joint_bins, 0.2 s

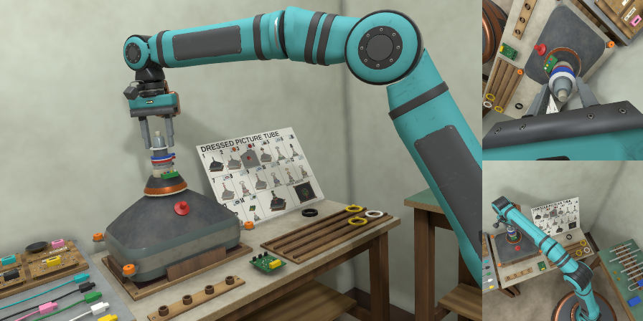R joints -35 21 67 -1 91 68, 721 459 310, 1 0 -100, 55 83 0, 50. Camera -206 680 433, 88 -43 -20, -45 -89 -10

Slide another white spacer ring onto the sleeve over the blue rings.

128 128 131 128 125 128 97
